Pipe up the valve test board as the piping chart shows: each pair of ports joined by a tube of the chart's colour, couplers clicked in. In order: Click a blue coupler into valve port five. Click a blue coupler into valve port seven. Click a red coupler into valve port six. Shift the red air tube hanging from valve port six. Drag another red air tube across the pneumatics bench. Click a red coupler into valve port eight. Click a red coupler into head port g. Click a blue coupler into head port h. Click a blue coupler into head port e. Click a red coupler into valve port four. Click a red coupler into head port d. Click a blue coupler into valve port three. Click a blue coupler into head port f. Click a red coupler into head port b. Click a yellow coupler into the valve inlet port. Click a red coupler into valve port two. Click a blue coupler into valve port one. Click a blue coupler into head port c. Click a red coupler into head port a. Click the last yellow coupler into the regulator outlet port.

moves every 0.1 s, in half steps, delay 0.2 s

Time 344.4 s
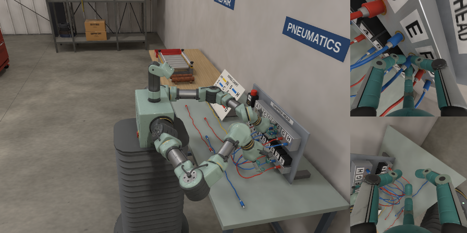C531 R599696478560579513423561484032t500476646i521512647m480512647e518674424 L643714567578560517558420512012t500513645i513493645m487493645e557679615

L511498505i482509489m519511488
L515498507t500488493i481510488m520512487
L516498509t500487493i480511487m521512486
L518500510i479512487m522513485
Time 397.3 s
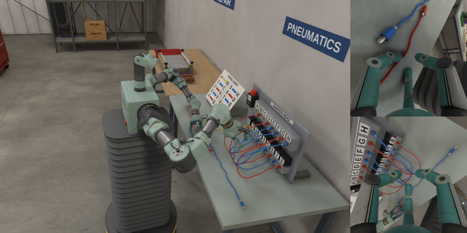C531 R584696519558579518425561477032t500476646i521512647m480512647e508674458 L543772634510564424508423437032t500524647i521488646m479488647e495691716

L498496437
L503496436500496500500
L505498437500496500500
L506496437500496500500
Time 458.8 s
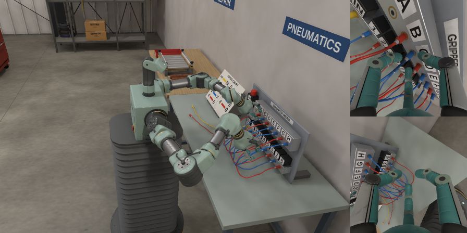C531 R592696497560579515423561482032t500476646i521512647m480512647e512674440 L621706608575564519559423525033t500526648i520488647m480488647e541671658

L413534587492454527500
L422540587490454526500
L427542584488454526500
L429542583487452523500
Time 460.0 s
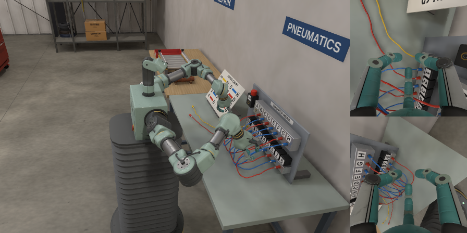C531 R592696497560579515423561482032t500476646i521512647m480512647e512674440 L585725647525586544538449578031t500524647i520488647m479488647e530660678

L429544583504448499500
L429544583508448500500
L430544581511448499500e484508524
L430544581515450500500e488510519
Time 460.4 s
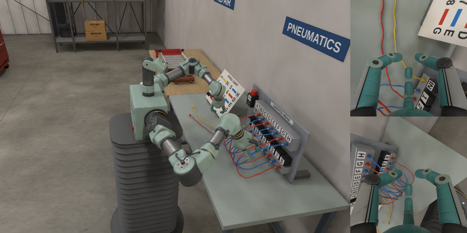C531 R592696497560579515423561482032t500476646i521512647m480512647e512674440 L574732660512585551515448584031t500524647i520488647m479488647e526659683

L430544581518450501500e490512518
L429544583520452504500
L428544585522452504500
L428548587524454505500e498530514
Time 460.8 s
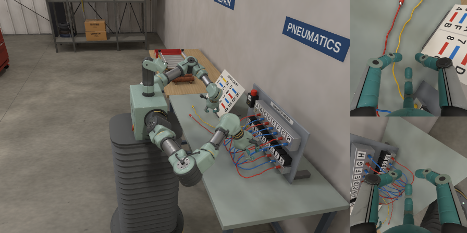C531 R592696497559579515423561482032t500476646i521512647m480512647e512674440 L564738671499582558495442581031t500524647i520488647m479488647e524660686

L425552588525454508500e492546525
L422558591524454509500e487570536
L422566593524456511500e482580540
L430574586520464510500e483592537
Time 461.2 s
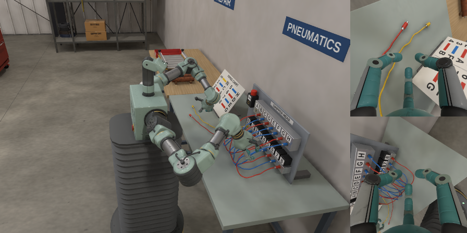C531 R592696497560579515423561482032t500476646i521512647m480512647e512674440 L552746685480573565477432570031t500524647i520488647m479488647e522666690

L445576571516472509500e486582527
L462568549e490572518
L479554529
L487534515
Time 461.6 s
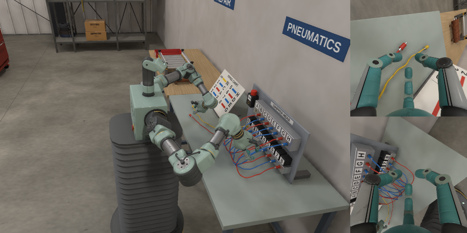C531 R592696497560579515423561482032t500476646i521512647m480512647e512674440 L542757698463565567469424557031t500524647i520488647m479488647e519679695

hold
hold
hold
hold
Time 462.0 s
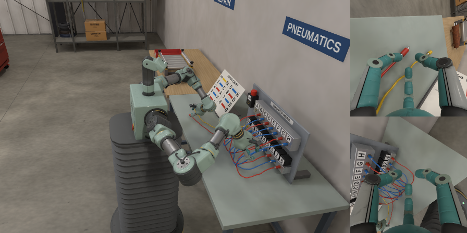C531 R592696497560579515423561482032t500476646i521512647m480512647e512674440 L540763700462564567468423555031t500524647i520488647m479488647e519682696

L492508514
L483518528500498500500
L475528541
L472534544
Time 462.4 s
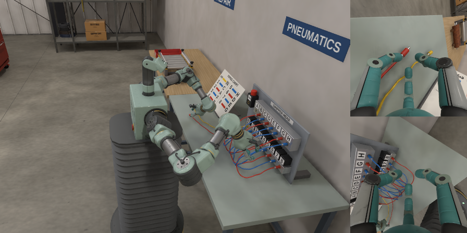C531 R592696497560579515423561482032t500476646i521512647m480512647e512674440 L539765702461564567468423555031t500524647i520488647m479488647e518683697

L476536537
L482534526t500499500i499501500
L490528514t500496498i495504497m505503498
L494520507t500496500i496502500m503502500
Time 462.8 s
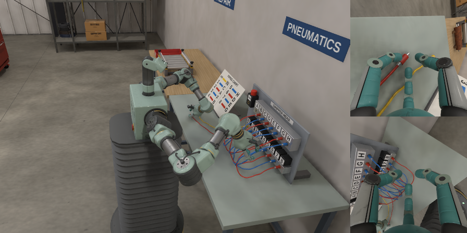C531 R592696497560579515423561482032t500476646i521512647m480512647e512674440 L536770708461564566468423555031t500523647i520488647m479488647e514688701

L498516501t500497499i497502499m503502499
L498512501t500493497i491505496m508505496
Lt500499499i498501499m502501499
Lt500495498i493504497m506503497
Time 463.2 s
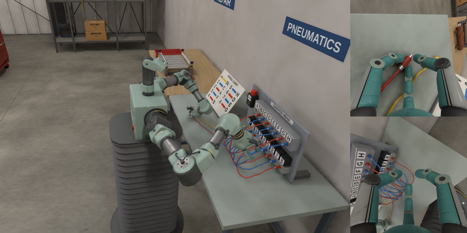C531 R592696497560579515423561482032t500476646i521512647m480512647e512674440 L535773708461564567468423555019t500518645i515492645m484491645e514691701

L498500499t500492497i488506494m512506495
hold
Lt500494498i487505493m513505494
L498496501t500495498i485505492m515505492
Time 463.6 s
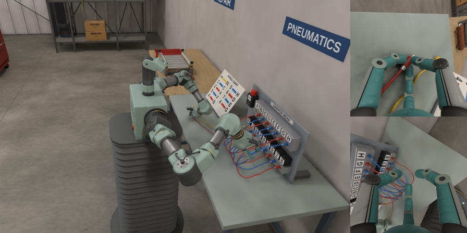C531 R592696497560579515423561482032t500476646i521512647m480512647e512674440 L535774708461564567468423555010t500511642i513496644m486495644e514691700

L498488501
L498480501
L498466501
L498458501
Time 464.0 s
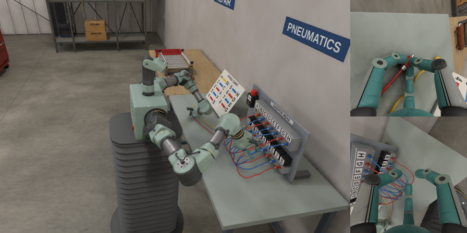C531 R592696497560579515423561482032t500476646i521512647m480512647e512674440 L535772708461564567468423555009t500510642i513496644m486495644e514690701

L498450501
L498450501
L498462501t500497498m515504492
Li485504492
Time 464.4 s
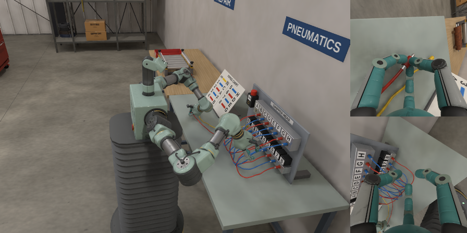C531 R592696497560579515423561482032t500476646i521512647m480512647e512674440 L535766708461564567468423555009t500510642i513496644m486495644e513685702

hold
hold
hold
Li484504492
Lm516504492
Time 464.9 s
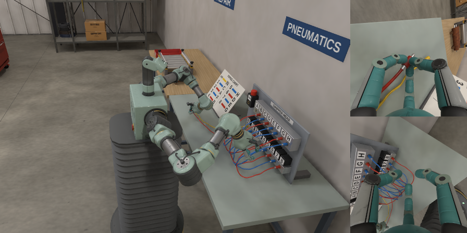C531 R592696497560579515423561482032t500476646i521512647m480512647e512674440 L535764708461564567468423555009t500510642i513496644m486495644e513683702

hold
hold
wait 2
L499474498m516503492
L504450493498504499500i484503492
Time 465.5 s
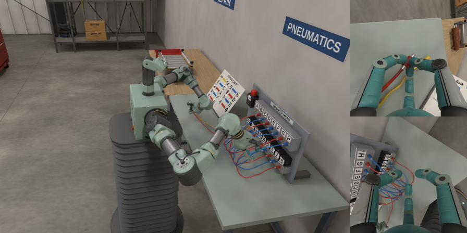C531 R592696497560579515423561482032t500476646i521512647m480512647e512674440 L535764708461564567468423555009t500510642i513496644m486495644e513683702

L522426484493514496500
L538418472487528496500e485454508
L551416461481538494500
L560420453481544494500i483503491
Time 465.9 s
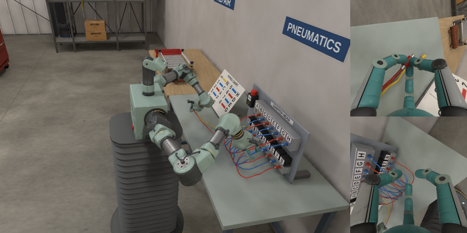C531 R592696497560579515423561482032t500476646i521512647m480512647e512674440 L539753706468567567472426561009t500510642i513496644m487495644e511676702

L564424448483546495500t500498499
L567428443485546495500
L570432435485548495500
L571436430487548494500
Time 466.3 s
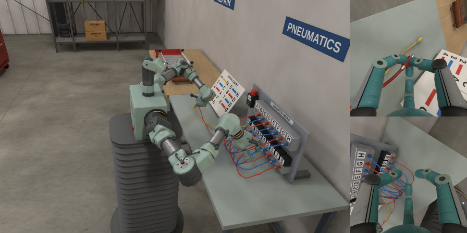C531 R592696497560579515423561482032t500476646i521512647m480512647e512674440 L549743699484573566484432572009t500510642i513495644m486495644e510671703

L573438424489548495500m517503491
L572442419492550493500
L573446418492550493500i483502491
L572448413493550494500e534504471
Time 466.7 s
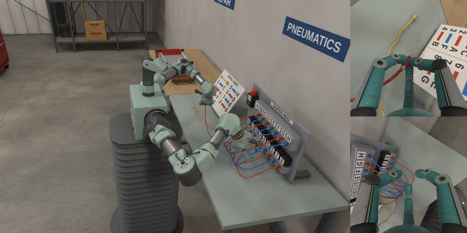C531 R592696497560579515423561482032t500476646i521512647m480512647e512674440 L561734687503578563502437578009t500510642i513495644m487494644e513667699

L572450413495550494500
L571450411498550493500
L568448408498550491500
L564446405500550492500i482502491
